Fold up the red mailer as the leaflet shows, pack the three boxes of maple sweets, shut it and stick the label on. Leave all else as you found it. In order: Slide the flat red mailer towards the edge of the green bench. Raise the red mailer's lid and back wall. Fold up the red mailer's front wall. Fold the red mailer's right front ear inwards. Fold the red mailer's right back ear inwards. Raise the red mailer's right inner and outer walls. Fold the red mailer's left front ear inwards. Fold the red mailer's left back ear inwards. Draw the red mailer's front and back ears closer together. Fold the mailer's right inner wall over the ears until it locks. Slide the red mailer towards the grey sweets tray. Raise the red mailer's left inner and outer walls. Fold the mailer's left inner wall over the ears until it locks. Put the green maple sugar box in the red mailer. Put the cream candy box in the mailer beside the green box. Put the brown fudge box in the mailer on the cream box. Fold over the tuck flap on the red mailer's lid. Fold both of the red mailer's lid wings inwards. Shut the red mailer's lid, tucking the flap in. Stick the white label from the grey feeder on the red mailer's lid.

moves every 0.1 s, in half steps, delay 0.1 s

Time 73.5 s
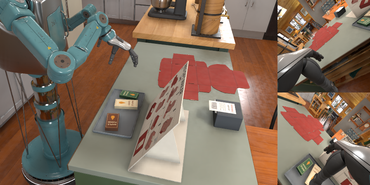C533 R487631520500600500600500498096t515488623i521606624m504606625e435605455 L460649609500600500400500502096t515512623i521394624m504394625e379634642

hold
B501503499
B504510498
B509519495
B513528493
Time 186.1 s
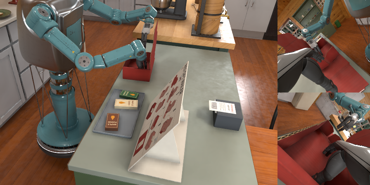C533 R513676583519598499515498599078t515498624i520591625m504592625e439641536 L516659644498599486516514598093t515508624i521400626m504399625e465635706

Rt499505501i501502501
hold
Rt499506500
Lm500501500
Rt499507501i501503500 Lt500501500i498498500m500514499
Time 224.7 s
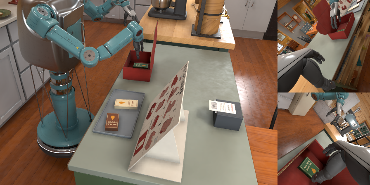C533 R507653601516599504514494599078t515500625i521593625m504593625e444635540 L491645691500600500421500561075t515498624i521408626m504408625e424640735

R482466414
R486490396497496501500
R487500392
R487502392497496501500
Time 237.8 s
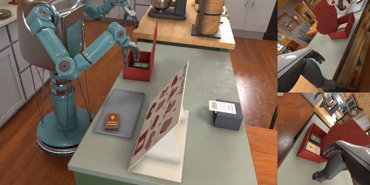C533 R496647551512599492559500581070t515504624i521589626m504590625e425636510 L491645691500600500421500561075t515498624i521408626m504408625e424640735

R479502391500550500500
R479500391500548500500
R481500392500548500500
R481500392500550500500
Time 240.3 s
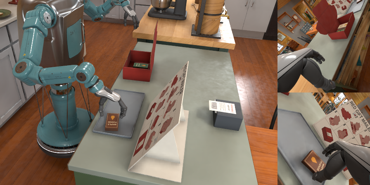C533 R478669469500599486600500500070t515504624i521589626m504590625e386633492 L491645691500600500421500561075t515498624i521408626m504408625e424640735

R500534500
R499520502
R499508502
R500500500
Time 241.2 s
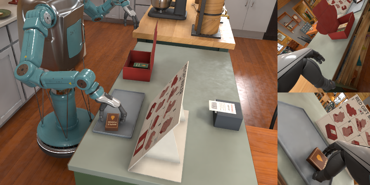C533 R478675469500599486600500500066t515506625i521588626m504587625e386636494 L491645691500600500421500561075t515498624i521408626m504408625e424640735

Rt500504500i500497500m500495500
Rt500504500i500497500m500495500
Rt500504500i500497500m500495500
Rt500504500i500497500m500495500
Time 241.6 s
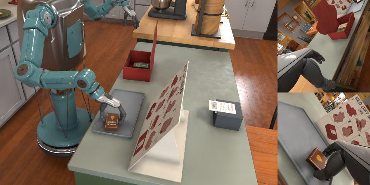C533 R478675469500599486600500500057t515511625i521584626m504582625e386636494 L491645691500600500421500561075t515498624i521408626m504408625e424640735

Rt500504500i500496500m500495500
Rt500499500m499500500
Ri500496500m500501500
Ri500495500
Ri500494500
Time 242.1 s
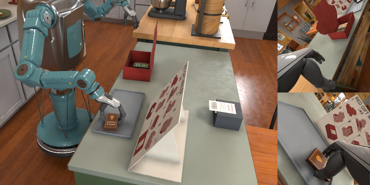C533 R478675469500599486600500500054t515511625i521580626m504580626e386636494 L491645691500600500421500561075t515498624i521408626m504408625e424640735

Rt500503500i500499500m500499500
Rt500509499i500498499m500497499
Rt501514499i500495499m500496499
Ri500493499m500496499
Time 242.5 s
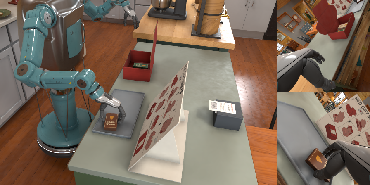C533 R478675469500599486600500500052t515512624i521579626m504579625e386636494 L491645691500600500421500561075t515498624i521408626m504408625e424640735

Rt501512499i500491499m500495499
Ri500490499
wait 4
R500478500
R500456500
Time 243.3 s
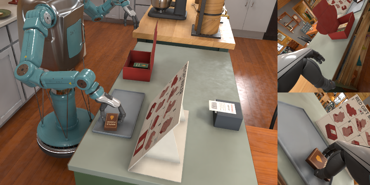C533 R478675469500599486600500500049t515513624i522577626m504578625e386636494 L491645691500600500421500561075t515498624i521408626m504408625e424640735

R500432500
R500420504500498500500
R505416524500490500500
R510426548500482500500
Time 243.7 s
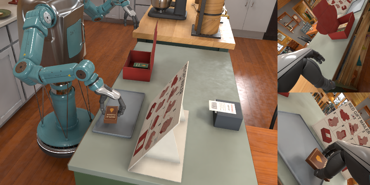C533 R478663470500599486600500500049t515513624i522577626m504578625e387631491 L491645691500600500421500561075t515498624i521408626m504408625e424640735

R514452575500472500500
R518478595500466500500
R522494603500462500500
R522496603500462500500
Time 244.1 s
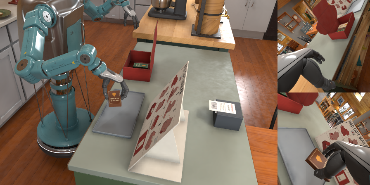C533 R481652484503599486598500519049t515513624i522577626m504578625e390629490 L491645691500600500421500561075t515498624i521408626m504408625e424640735

R519494604502462501500
R519494604502462501500
R521494604502462501500
R522494603500462500500
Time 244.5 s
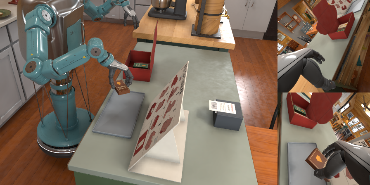C533 R486651506506599487589500545049t515513624i522577626m504578625e398632493 L491645691500600500421500561075t515498624i521408626m504408625e424640735

R522494603501464498500
R522494603501464498500
R521494604502462501500
R521496604502462501500
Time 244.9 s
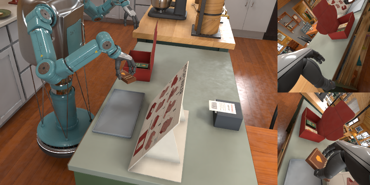C533 R491650528510599489574500568049t515513624i522577626m504578625e409635499 L491645691500600500421500561075t515498624i521408626m504408625e424640735

R520496602500462500500
R520494602500462500500
R522494603500462500500
R522494603500464500500
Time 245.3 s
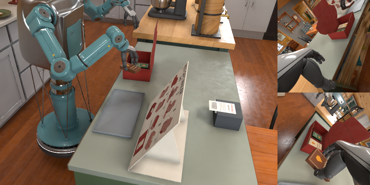C533 R495649550512599492552500586049t515513624i522577626m504578625e423635508 L491645691500600500421500561075t515498624i521408626m504408625e424640735

R522494603501464498500
R520494600503464499500
R516494590502466501500
R513496573500472500500
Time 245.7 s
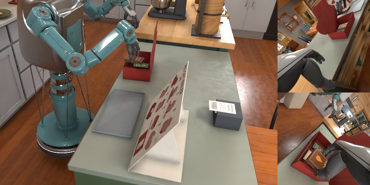C533 R500648572514599496527500596049t515513624i522577626m504578625e436634520 L491645691500600500421500561075t515498624i521408626m504408625e424640735

R508498543
R503498514500496500500
hold
hold
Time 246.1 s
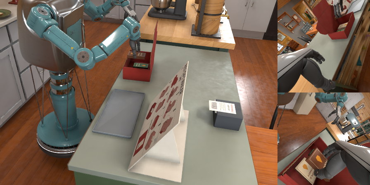C533 R502647582514599498514500599049t515513624i522577626m504578625e442632527 L491645691500600500421500561075t515498624i521408626m504408625e424640735

hold
R512524497
R523548497
R522566499
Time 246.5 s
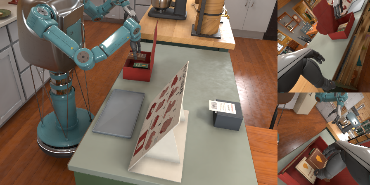C533 R504651581514599498514500599049t515513624i522577626m504578625e441632527 L491645691500600500421500561075t515498624i521408626m504408625e424640735

R514568497501500498500
R505560498
R503546499
R502534501
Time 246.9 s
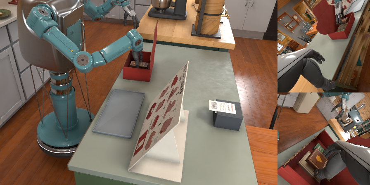C533 R507664581514599498514500599049t515513624i522577626m504578625e439637529 L491645691500600500421500561075t515498624i521408626m504408625e424640735

R500528500
R500516500
hold
hold
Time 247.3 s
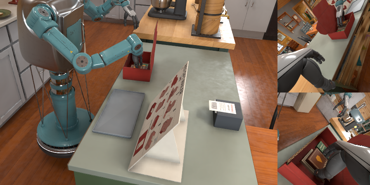C533 R507669581514599498514500599049t515513624i522577626m504578625e438639529 L491645691500600500421500561075t515498624i521408626m504408625e424640735

hold
Rt501506500i499496500m500498500
Rt500499500i500499500m500499500
Ri500501500m500501500
Rt500499500i500502500m500502500
Rt500499500i500502500m500503500
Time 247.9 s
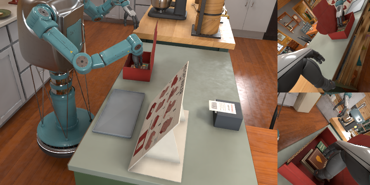C533 R507669581514599498514500599052t515511625i521578626m504578625e438639529 L491645691500600500421500561075t515498624i521408626m504408625e424640735

Rt500498500i500503500m500503500
Rt500497500i500506500m500505500
hold
hold
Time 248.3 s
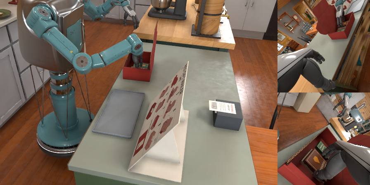C533 R507668581514599498514500599058t515510625i521582626m504582625e438639529 L491645691500600500421500561075t515498624i521408626m504408625e424640735

Ri500501500
hold
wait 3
R500478500t500505500i500497500m500495500
R497452501
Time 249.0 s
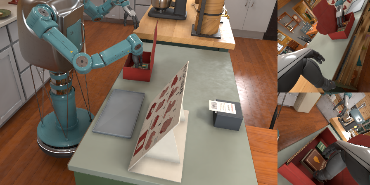C533 R507668581514599498514500599062t515508625i521585626m504585625e438639529 L491645691500600500421500561075t515498624i521408626m504408625e424640735

R491432501i500496500m500495500
R484424502t500504500i500496500m500496500
R481422503t500504500i500496500
R481432503t500501500i500499500m500499500
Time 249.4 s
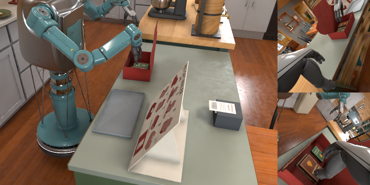C533 R504654581514599498514500599051t516514625i521580626m504578625e440635528 L491645691500600500421500561075t515498624i521408626m504408625e424640735

R488458502t500505499i500496499m500498499
R496486500t499500500i500499500m500499500
Rt500505500i500496500m500498500
R500500500t500499500i500499500m500501500
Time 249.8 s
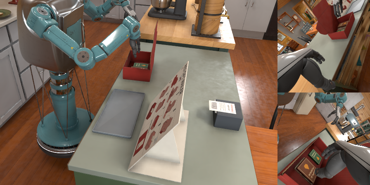C533 R502646582514599498514500599043t515518624i521577626m504576625e442631527 L491645691500600500421500561075t515498624i521408626m504408625e424640735

Rm500501500
Ri500501500 B496498502
B485492507
B472485513
B462480518
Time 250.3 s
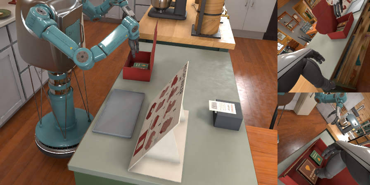C533 R499647582514599498513500599046t515516624i521577626m504577625e440631527 L486645692499600500420500560075t515498624i521408626m504408625e420640735

B460479519
B466482516
B479489510
hold
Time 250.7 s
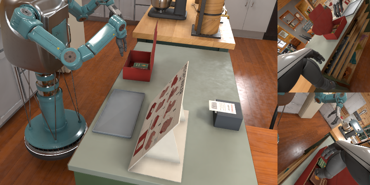C533 R482646583515599499508500600046t515516624i521577626m504577625e427631525 L463645692500600500417500555075t515498624i521408626m504408625e396640732

hold
hold
hold
hold
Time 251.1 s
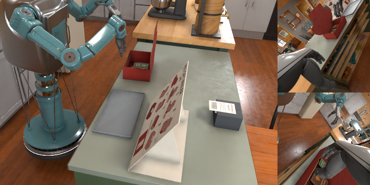C533 R483646584514599499508500600046t515516624i521577626m504577625e426631525 L463645692500600500417500555075t515498624i521408626m504408625e394640731

hold
R514480502510518491500t500498500i500502500m500502500 L509496469500506500500t500496500m500502500
R527458503521538481500t500493500i500508500m500507500 L516490433500512500500t500491500i500506499m500507500
R534448501525548476500t500489500i500512500m500511500 L522486407500518500500t500488500i500511499m500512500
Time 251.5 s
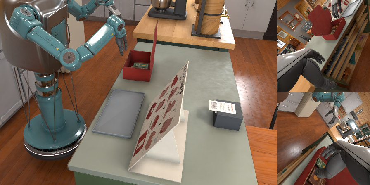C533 R485643584519598502516495599048t515515624i521578626m504578625e425632524 L464644688500600500418500558073t515496624i521408626m504409625e395639732

R537448505528550475500 L527484396500520500500t500494500i500511500e586482482
R539448506529550473500 L529484391498522499500t500495500i500506500m500505500e598496459
R537448505527550472500 L528484388498522499500t500497500e599506440
R536448507526550474500 L526484387498522499500t501486499i500508500m500504500
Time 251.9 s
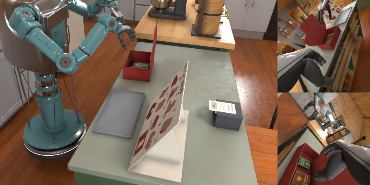C533 R493632585539591510547471583068t515505624i521589626m504588625e421636523 L470641666499600500427499569053t515487624i521420625m504420625e413635728

R535446509529550473500 L527482390498520499500t500499500i500501500m500501500
R535448509529552473500 L524484402498518499500t500491499i500507499m500504499
R538448508528552475500e502516540 L519488419498516499500t499506500i500497500m500499500
R538448508526552474500e512496527 L511494453
